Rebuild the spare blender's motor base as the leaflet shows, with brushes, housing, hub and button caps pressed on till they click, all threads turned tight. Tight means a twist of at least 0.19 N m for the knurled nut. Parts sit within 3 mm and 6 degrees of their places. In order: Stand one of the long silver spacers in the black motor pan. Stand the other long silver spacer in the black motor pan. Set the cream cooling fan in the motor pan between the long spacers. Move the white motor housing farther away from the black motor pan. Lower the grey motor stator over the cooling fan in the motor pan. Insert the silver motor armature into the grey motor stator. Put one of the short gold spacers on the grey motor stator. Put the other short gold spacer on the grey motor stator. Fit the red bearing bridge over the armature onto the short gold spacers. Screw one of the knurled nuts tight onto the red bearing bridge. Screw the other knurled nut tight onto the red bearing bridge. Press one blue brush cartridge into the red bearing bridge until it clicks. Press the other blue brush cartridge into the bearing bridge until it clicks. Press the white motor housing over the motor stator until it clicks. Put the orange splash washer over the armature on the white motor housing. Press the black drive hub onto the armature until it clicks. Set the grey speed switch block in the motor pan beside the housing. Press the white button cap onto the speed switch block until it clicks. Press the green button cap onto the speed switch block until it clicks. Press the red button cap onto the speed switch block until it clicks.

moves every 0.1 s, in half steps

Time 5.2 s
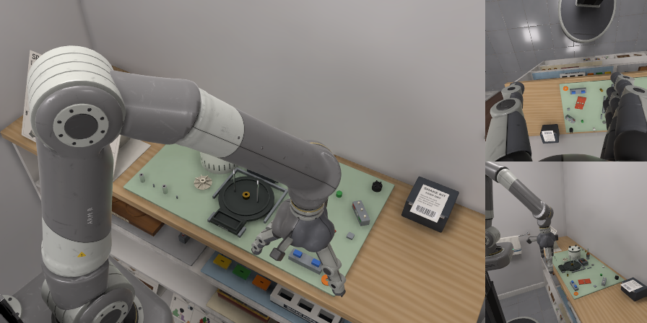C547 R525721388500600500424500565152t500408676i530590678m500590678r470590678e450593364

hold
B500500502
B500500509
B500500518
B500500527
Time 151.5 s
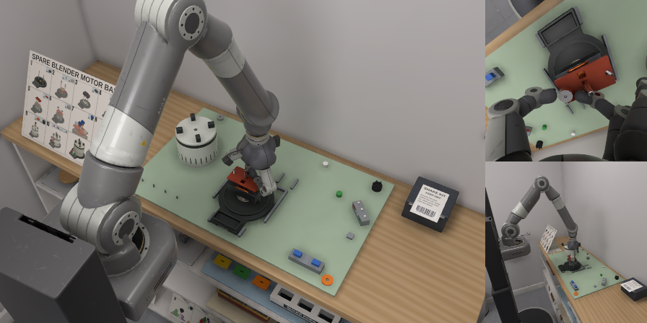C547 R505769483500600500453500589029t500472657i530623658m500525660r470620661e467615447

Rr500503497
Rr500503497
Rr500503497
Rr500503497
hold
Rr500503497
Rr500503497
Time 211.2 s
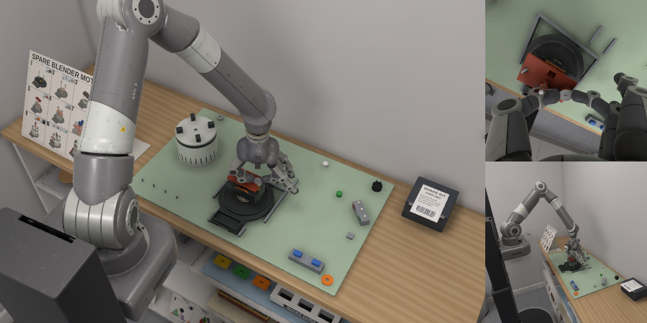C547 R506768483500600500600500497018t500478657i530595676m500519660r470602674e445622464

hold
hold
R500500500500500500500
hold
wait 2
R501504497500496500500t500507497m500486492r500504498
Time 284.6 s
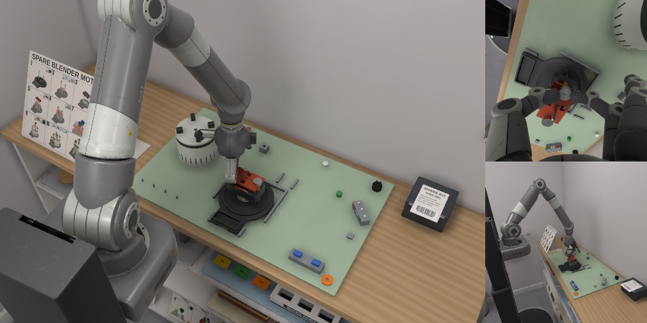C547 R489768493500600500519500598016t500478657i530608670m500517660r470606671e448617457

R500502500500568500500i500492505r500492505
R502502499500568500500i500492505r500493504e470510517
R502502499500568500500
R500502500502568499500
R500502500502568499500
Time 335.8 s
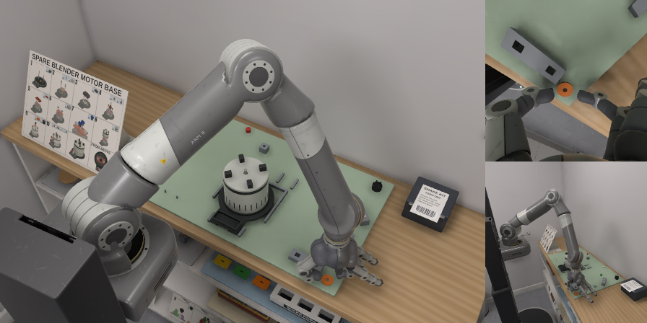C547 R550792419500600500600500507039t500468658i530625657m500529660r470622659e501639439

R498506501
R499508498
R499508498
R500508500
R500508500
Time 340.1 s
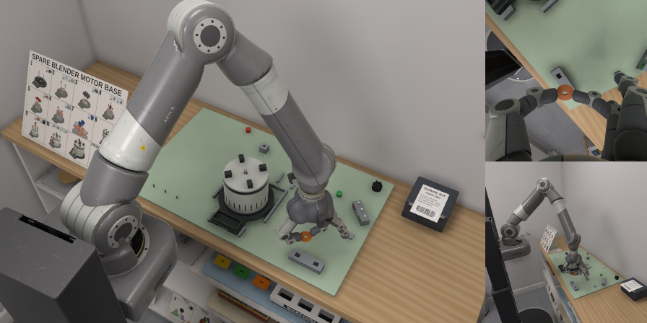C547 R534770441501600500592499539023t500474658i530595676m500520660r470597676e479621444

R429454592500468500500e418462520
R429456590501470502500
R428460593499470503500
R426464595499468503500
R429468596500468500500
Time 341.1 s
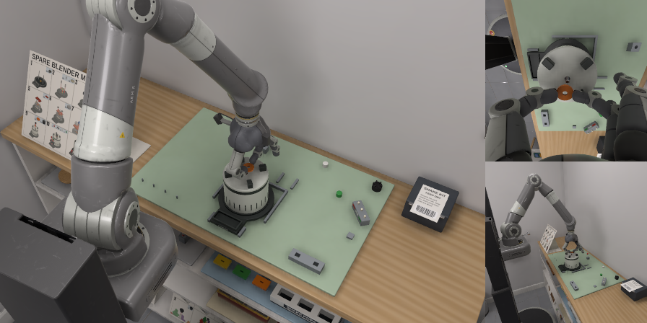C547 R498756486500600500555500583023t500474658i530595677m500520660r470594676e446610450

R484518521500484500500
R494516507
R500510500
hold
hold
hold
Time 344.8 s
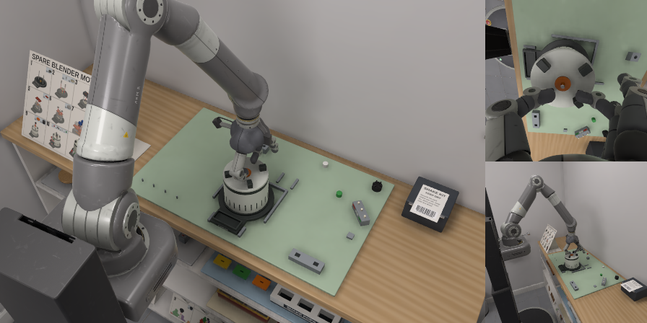C547 R500759488501600500548499588034t500470658i530600674m500526660r470601674e450612452

R603468501498454494500i500516489r500514490e539508496
R618480503498450494500i500510492r500514490
R625490505498450494500i500505496r500511491
R628498506499454492500i500505496
R627506509502456493500i500503497
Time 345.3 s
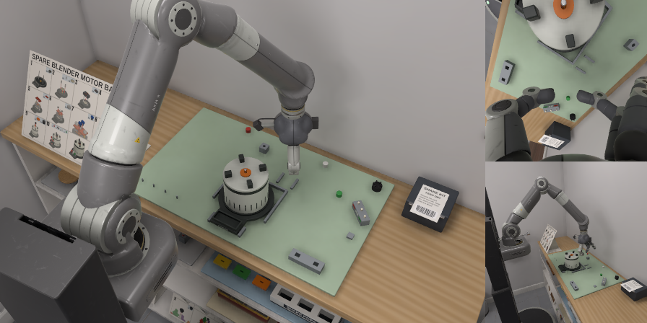C547 R530753489505600500504500600037t500469658i530622660m500529660r470622659e466618451

R624512512502456493500
R626520513502456493500r500501499
R623526515502458493500
R619534516504458492500
R618542519506458493500
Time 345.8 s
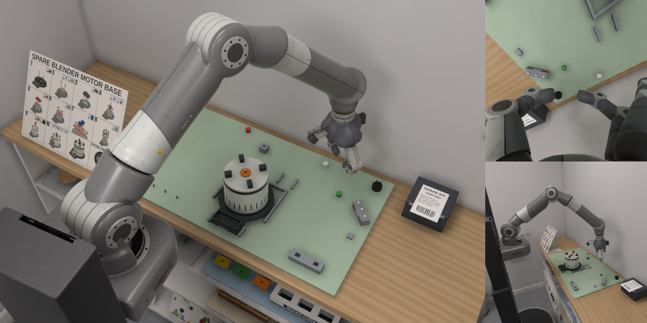C547 R568759493510599504459501591037t500469658i530624657m500529660r470625657e489635450

R613556518506460493500
R605566519504460494500
R585576518504464494500
R565580514506470493500
R540572509505478496500
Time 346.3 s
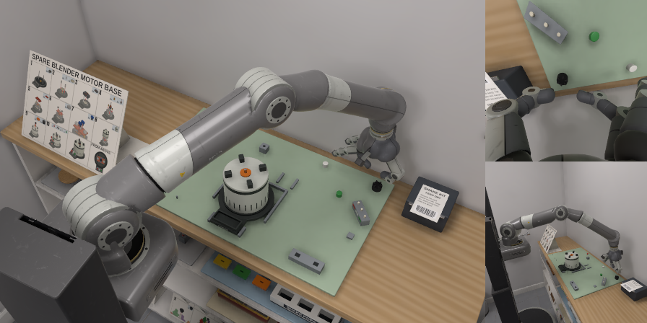C547 R594777497511599510430500571037t500469658i530625657m500529660r470625657e509665446

R521558505505484496500
R507542506503490497500
R501528504
R500512504501498497500
hold
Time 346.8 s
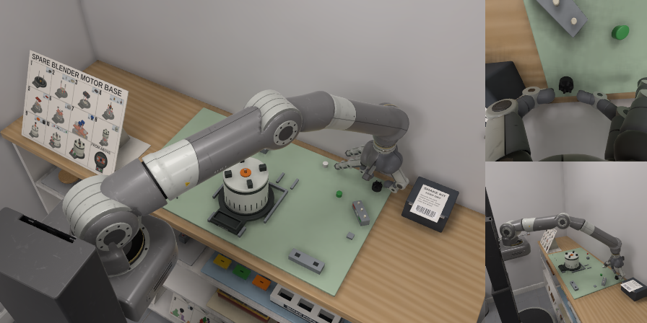C547 R597787498511599513424500565037t500469658i530625657m500529660r470625657e512676445

R498500501
hold
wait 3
R500500500
R500504500
R498508501
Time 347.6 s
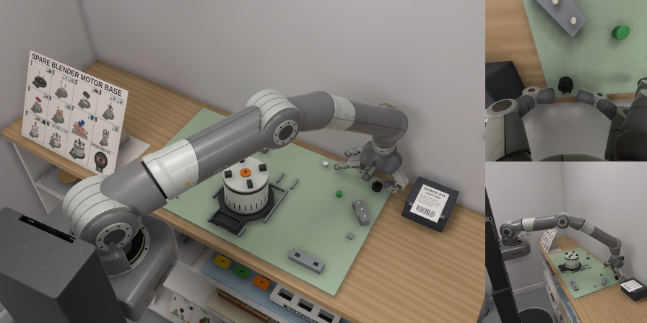C547 R597788498511598513424500565037t500469658i530625657m500529660r470625657e512675445

R498510501
R501510502
R501508502
R500508500
R500508500
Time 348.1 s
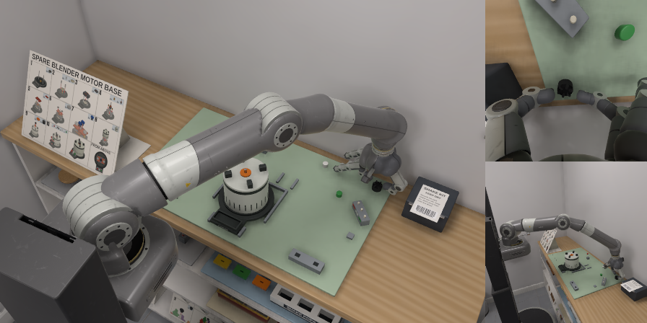C547 R596790498511599513424500565037t500469658i530625657m500529660r470625657e512678445

R500510500
R500510500
R500510500
R500508500
R500506500
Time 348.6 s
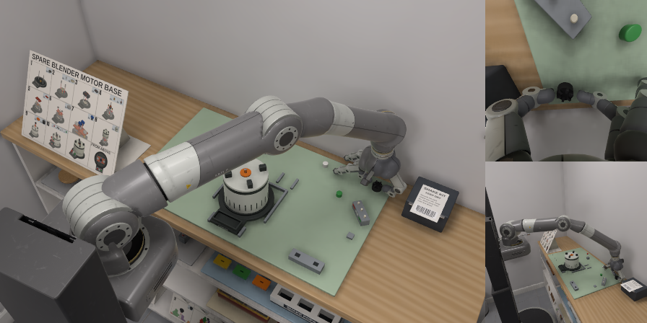C547 R596793498511598513424500565037t500469658i530625657m500529660r470625657e512680445

hold
hold
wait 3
Rt500505500m500495500
hold
Rt500505500m500495500
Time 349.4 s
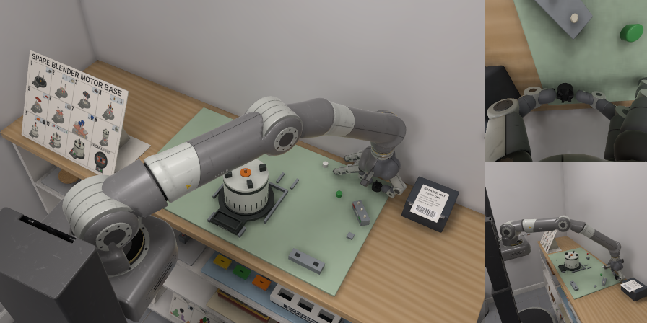C547 R597793498511598513424500565033t500471658i530625657m500526660r470625657e512680445

Rt500503500m500495500
Rt500498500m500499500
Rt500503498i500497503m500491496r500497503
Rt500510494i500493506m500482490r500494505
Rt500515492i500493506m500476486r500493506
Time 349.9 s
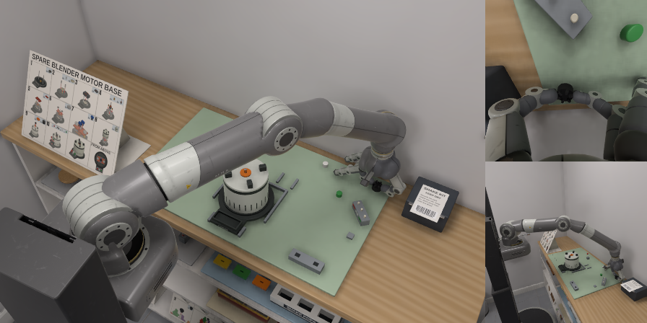C547 R597793498511598513424500565024t500473657i530622659m500521659r470622659e512680445

Ri500492506m500478488r500492506
Rt500516493i500492506m500477488r500492506
R499500498500502500500t500516493i500492506r500492506
Ri500492506r500492505
R502502499500500500500i500492506r500492505
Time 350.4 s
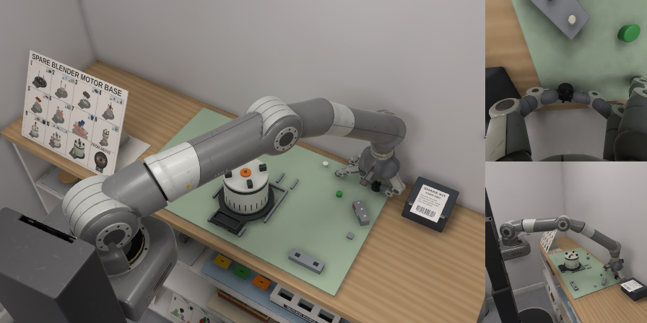C547 R596793498511599513425499566022t500475657i530616664m500520659r470609669e512680445

Rm500476487r500492505
Ri500492505r500492505
R502498499i500492505r500492504
R502490499
R499474498i500492505r500495502e492472507
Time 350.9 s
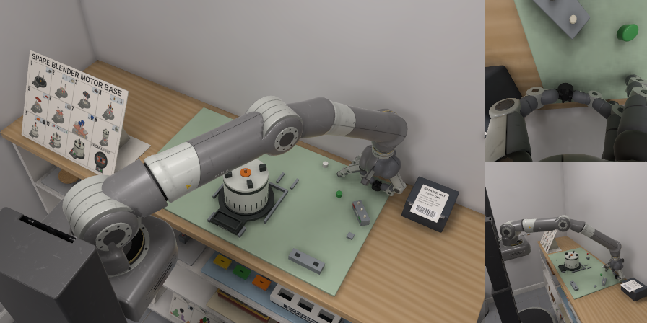C547 R596792498510599513424499566022t500475657i530609669m500520659r470598675e513680445

R497450499i500492505r500496502
R481434501499506498500i500492505
R456428497500520500500i500492504
R431430493500530500500
R412436492498534501500
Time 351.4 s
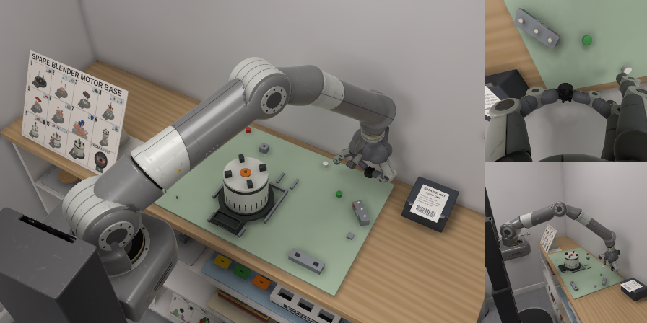C547 R586774497514598512436500577022t500475657i530598675m500520659r470594677e505656447

R400446490498538501500i500496502
R390450491499542503500
R379452489499544503500e402410528
R370454488499544503500
R367458487497546503500
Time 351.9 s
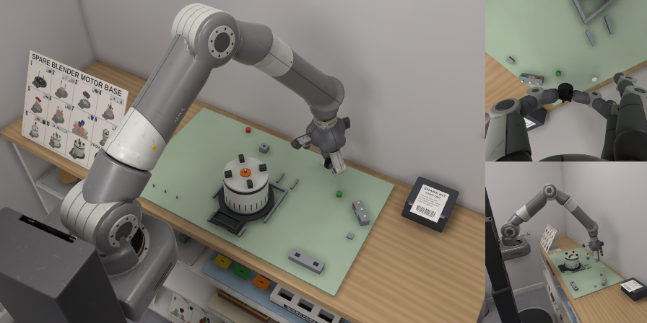C547 R553761494517598507471498596022t500475657i530595677m500520659r470594677e481629452

R367464487496548501500
R368470489496548501500
R368474489499548503500
R371478490499548503500
R377486490496548501500e395478509
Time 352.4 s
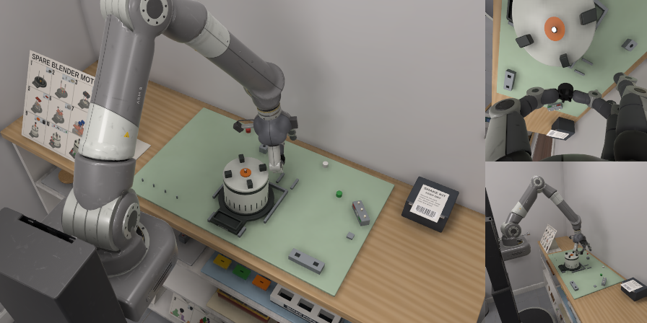C547 R518753490518598499517498599022t500475657i530595677m500520659r470594677e451614454

R383494490496548501500e401488509
R402504494497544503500e422498509
R428514495499540503500
R458520496498528501500
R483520500498516501500
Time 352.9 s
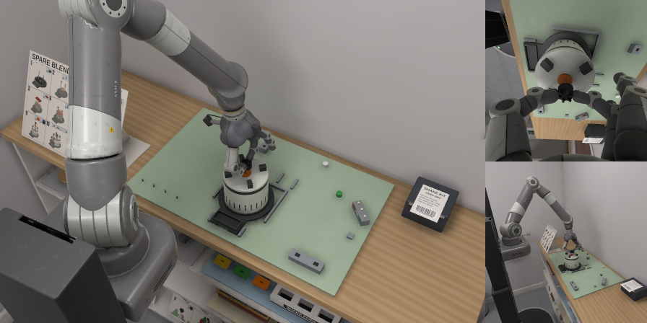C547 R498756488516598492550499587022t500475657i530595677m500520659r470594677e432613456

R496514501
R500506500
hold
hold
hold
hold
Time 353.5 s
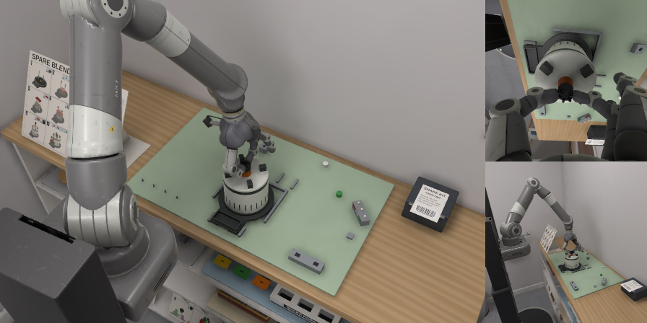C547 R497757488515598492551499586022t500475657i530595677m500520659r470594677e432615458

hold
R500500500
hold
R500502500
R500504500
R500506500
R500506500
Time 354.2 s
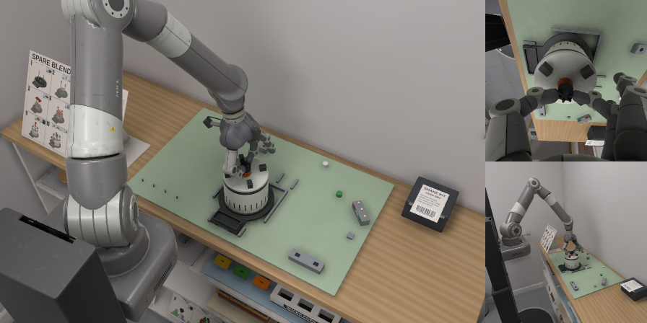C547 R497758488515599492551500586022t500475657i530595677m500520659r470594677e433615458

R500506500
R500506500
R500506500
R500506500
R500506500
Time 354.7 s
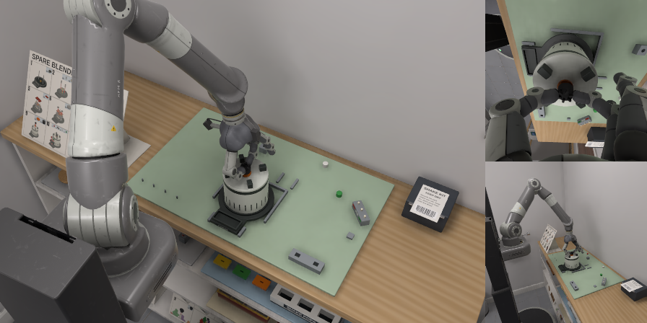C547 R497760488515599492551500586022t500475657i530595677m500520659r470594677e433616459

hold
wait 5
R499502498
R500504500
R500506500
R500508500
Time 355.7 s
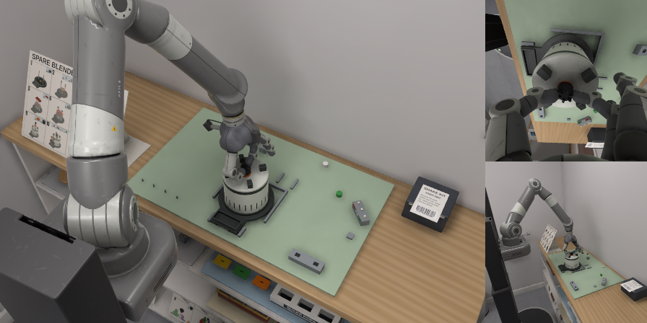C547 R497761488515598492551500586022t500475657i530595677m500520659r470594677e433617460

R500510500
R500512500
R500514500
R500516500
R499518498
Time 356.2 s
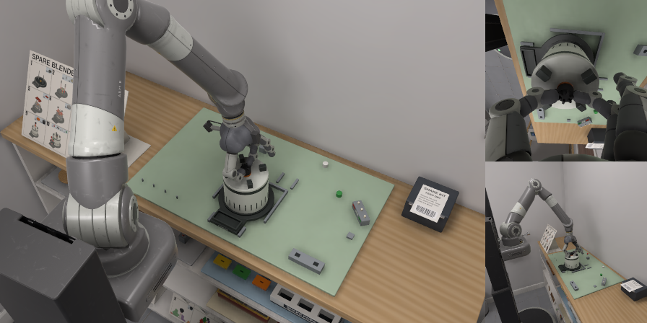C547 R497762488515599492551499586023t500475656i530595677m500521659r470594677e434617460

hold
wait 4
R500510500t500510497m500483493
R500508500t500502499m500495499
R502504499t500499500m500500501
R502500499t500498500m500501500
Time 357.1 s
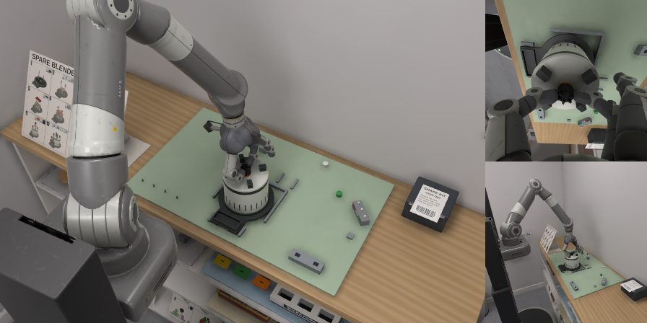C547 R497762488515599492551500586026t500474656i530595677m500522659r470594677e434617460

R500498500t500497500m500502500
R500498500t500497500m500503500
R500498500t500497501
Rt500498500
Rt500499501i500515492m500503500r500515492
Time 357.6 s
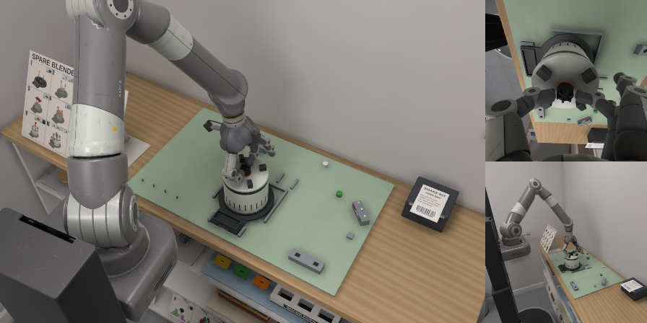C547 R497761488515599492551500586032t500470656i530595676m500525659r470595676e434617460

Ri500520488r500520489
R500498500t500497502i500521487m500505501r500523485
R500484500500504500500t500492505i500516489m500512508r500516489
R504468499501510502500t500487513i500511492m500515517r500511491
R521458494501530504500t500477518i500506494m500517514r500506495
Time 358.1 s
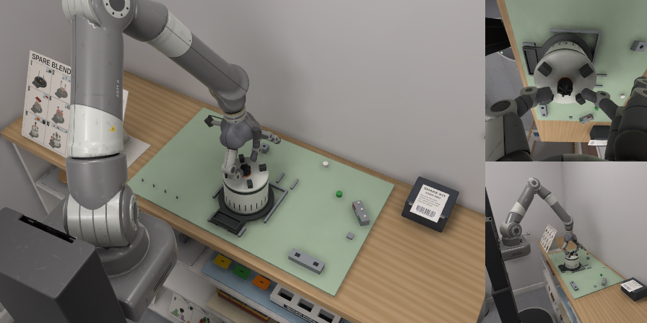C547 R498756488514599491556499583057t500460665i530622659m500541672r470622659e433615458

R546456492504554505500i500503497m500514509r500503497
R571462489504568505500i500503497m500510504
R587474483506574504500i500503497r500501499
R597486481508576504500
R603494479508574504500i500503497e562540530
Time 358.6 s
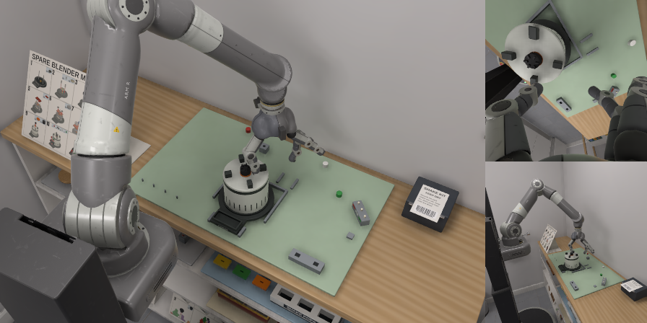C547 R520749484503600491596499529086t500444676i530619662m500553678r470624657e442619461

R607500478508574504500i500503497e567548531
R607508478509574501500i500503497
R607514478510574498500
R607520478509574497500i500506494
R607528478509574495500
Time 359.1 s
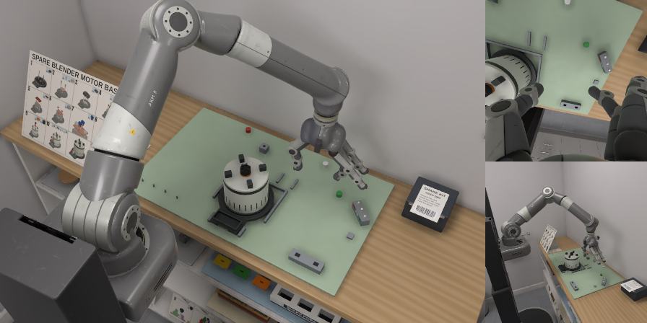C547 R546751478498600497594501466086t500445676i530618663m500554678r470624657e462634468

R605538478508574493500
R601548480508574493500
R596556482508574493500
R584570484505572492500e550590514
R570578487505566490500e537590514
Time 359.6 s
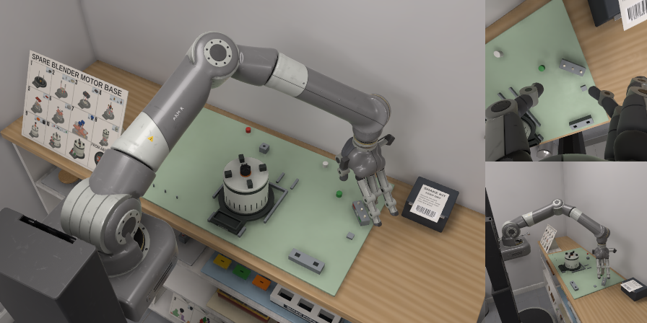C547 R575768473504600502543500410086t500445676i530619662m500554678r470624657e480656471

R546574492503548490500e523574511
R526560495502532493500
R508542499502520495500
R503528501500512496500
R500514500
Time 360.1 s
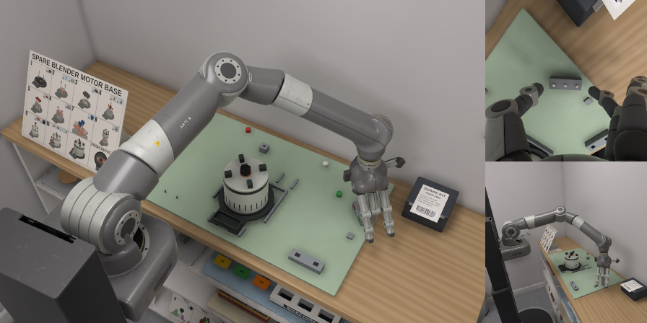C547 R580780472508600502520500402086t500445676i530619662m500554678r470624657e485670472

hold
R498500501
R498500501
hold
hold
R500500500
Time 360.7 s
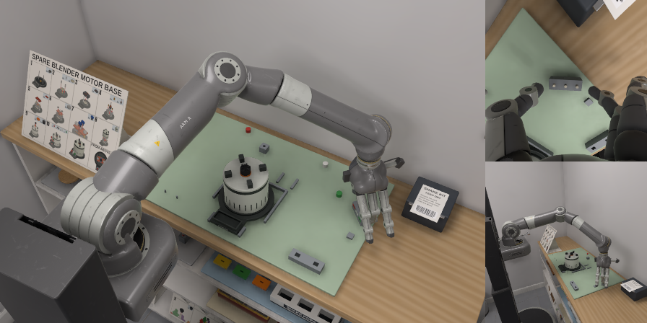C547 R580781472508600502520500402086t500445676i530619662m500554678r470624657e485670473

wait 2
R500502500
R500508500500502500500
R500520500
R500530500
R500532500
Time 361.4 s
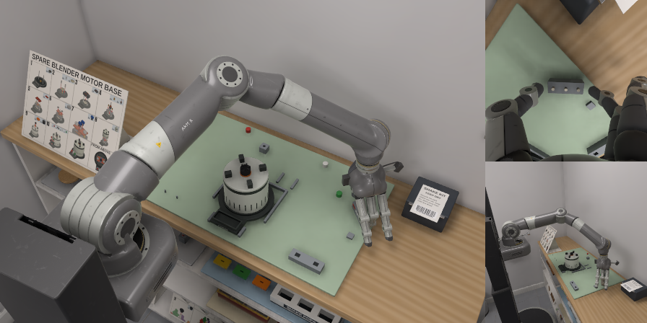C547 R580786472508600501519500402086t500445676i530619662m500554678r470624657e485673473

R499528498
R499516498
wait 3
R500500500
hold
hold
Rt500505500m500495500
hold
